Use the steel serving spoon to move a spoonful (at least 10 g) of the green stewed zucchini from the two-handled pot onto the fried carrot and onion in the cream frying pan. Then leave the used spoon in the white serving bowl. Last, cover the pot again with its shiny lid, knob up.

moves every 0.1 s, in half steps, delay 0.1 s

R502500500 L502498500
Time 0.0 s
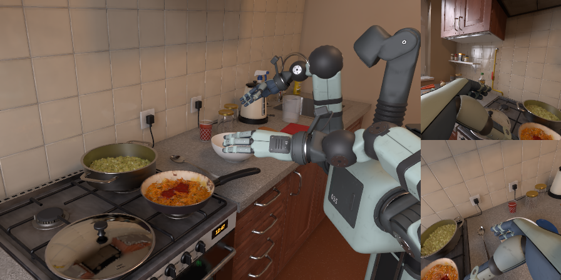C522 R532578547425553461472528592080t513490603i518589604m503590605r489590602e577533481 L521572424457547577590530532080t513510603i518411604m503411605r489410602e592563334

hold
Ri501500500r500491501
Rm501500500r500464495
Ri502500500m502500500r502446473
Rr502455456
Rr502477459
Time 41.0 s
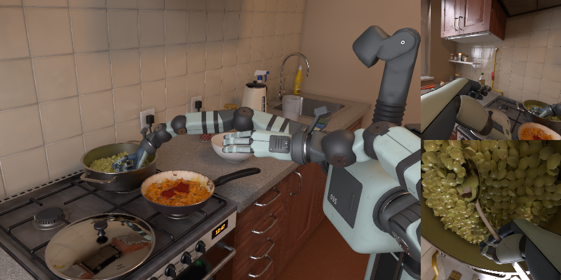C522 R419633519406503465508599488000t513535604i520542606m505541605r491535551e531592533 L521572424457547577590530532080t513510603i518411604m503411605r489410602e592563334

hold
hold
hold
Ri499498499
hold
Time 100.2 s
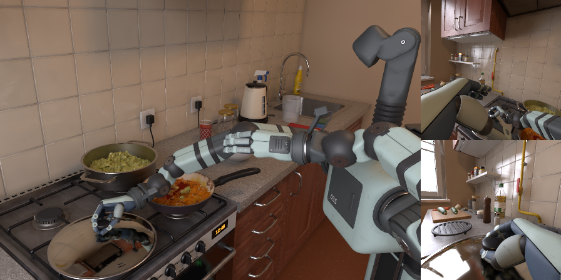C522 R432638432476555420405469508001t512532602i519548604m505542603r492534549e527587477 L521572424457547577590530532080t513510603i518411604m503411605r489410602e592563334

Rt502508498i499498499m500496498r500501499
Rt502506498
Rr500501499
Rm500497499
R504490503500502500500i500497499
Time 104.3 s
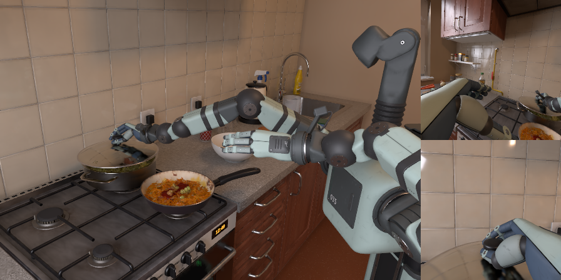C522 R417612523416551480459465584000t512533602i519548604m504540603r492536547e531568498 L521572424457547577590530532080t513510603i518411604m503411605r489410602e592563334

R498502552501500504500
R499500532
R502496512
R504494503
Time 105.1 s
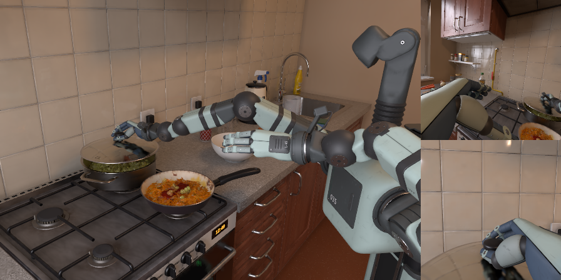C522 R416613533415549480459463584000t512533602i518547604m504540603r492536547e529571505 L521572424457547577590530532080t513510603i518411604m503411605r489410602e592563334

R503496496
hold
hold
R504496499i499494498m500496498
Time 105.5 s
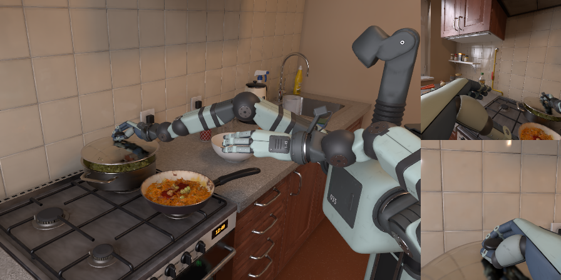C522 R415613533415549480459463584000t512534602i518543601m505540604r492536547e529572505 L521572424457547577590530532080t513510603i518411604m503411605r489410602e592563334

Ri499496499
hold
R504496499t501510497i500495499
R502498498m499495498
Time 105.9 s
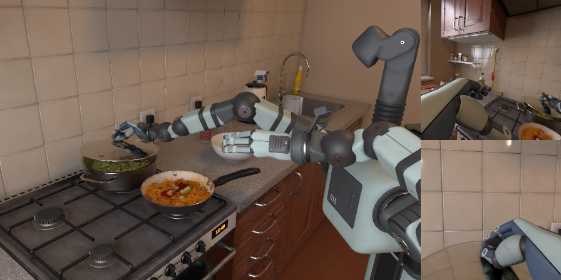C522 R415613533415549480459463584000t512534603i518543602m506540604r492536547e529572505 L521572424457547577590530532080t513510603i518411604m503411605r489410602e592563334

R503502496
R501506494t501511496i499494497
R501510494m499494498
R500512498
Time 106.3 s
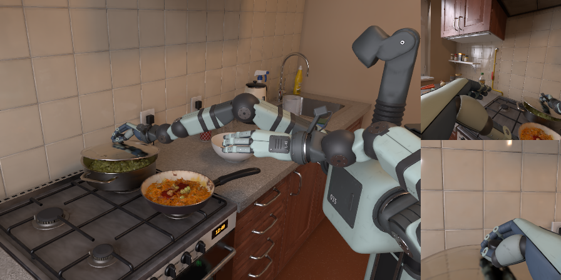C522 R415616532415549480459463584000t512534603i519541602m506540604r492536547e528573504 L521572424457547577590530532080t513510603i518411604m503411605r489410602e592563334

R502512500t502511496m499494497
R504512501t502512496i499496499m498493496
R506514503
R505514505m499494497
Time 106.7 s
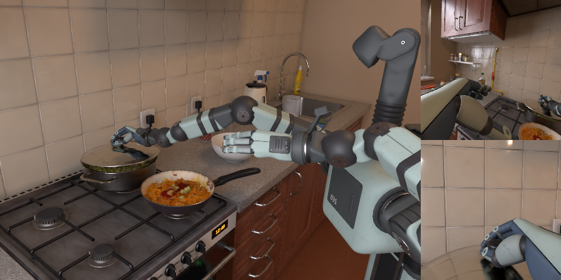C522 R414618531415549480459463583000t512534603i519541602m504539604r492536547e528575504 L521572424457547577590530532080t513510603i518411604m503411605r489410602e592563334

R505514507
R503514507m502494497
hold
Rm500495498
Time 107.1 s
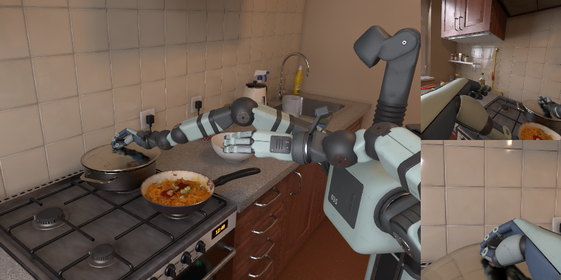C522 R415620531415549481460462583000t513534603i519540602m505538604r492536547e527576504 L521572424457546577590530532080t513510603i518411604m503411605r489410602e592563334

Rt501514495i498495498m499496498
Ri498494497m498494496
Rm499493495
R503500509
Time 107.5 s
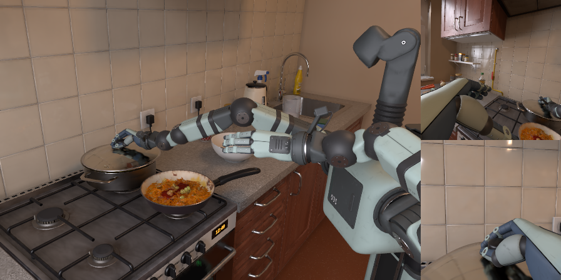C522 R415620531415549481460463583000t513534603i518540602m506537604r492536547e527576504 L521572424457547577590530532080t513510603i518411604m503411605r489410602e592563334

R505496507t501515494m498494496
R505492507
R503486505
R500478500t501514495
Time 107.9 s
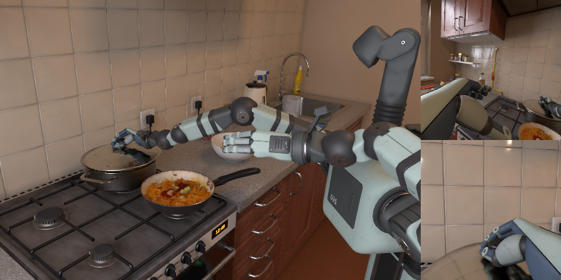C522 R415619532415549481460463584000t513534603i518540602m506537603r492536547e528575504 L521572424457547577590530532080t513510603i518411604m503411605r489410602e592563334

R498480498i499495498
R499484496
R501490496
R501492496i499494497m498493496
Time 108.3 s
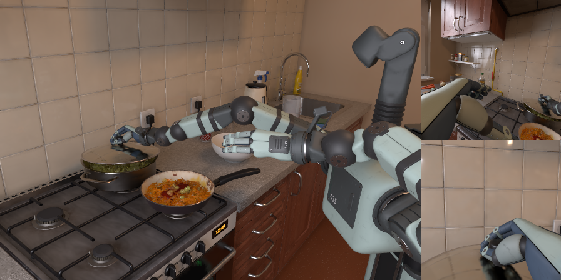C522 R414617532415549481459463584000t513534604i519541603m506537603r492536547e528575504 L521572424457547577590530532080t513510603i518411604m503411605r489410602e592563334

hold
hold
Ri499498499m498492495
hold
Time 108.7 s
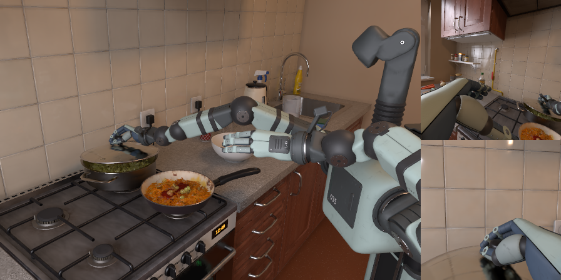C522 R413616531415549480459463584000t513535603i519540602m505537603r492536547e528575504 L521572424457547577590530532080t513510603i518411604m503411605r489410602e592563334

hold
R504494501
R501494504i499496499
R501494506
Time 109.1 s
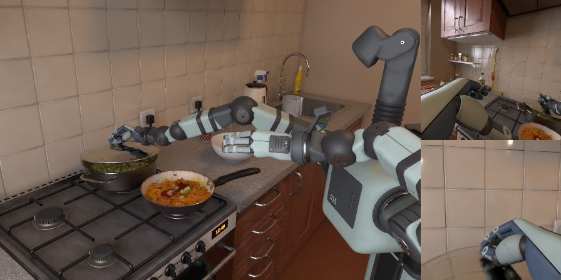C522 R413616531415549480459463584000t513535603i519541603m505537603r492536547e528575504 L521572424457547577590530532080t513510603i518411604m503411605r489410602e592563334

R501498506t502516493m499494497
R501500506502500500500t501517493
R501504506506500501500
R503510505508500501500
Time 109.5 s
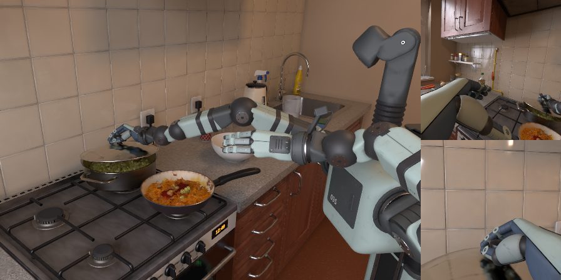C522 R412616532415549481459462583000t513536603i519542604m504537604r492536547e527576504 L521572424457547577590530532080t513510603i518411604m503411605r489410602e592563334

R506514503508500501500t502515493m500493496
R506516503508500501500
R503516505508500501500
R503516505506500499500
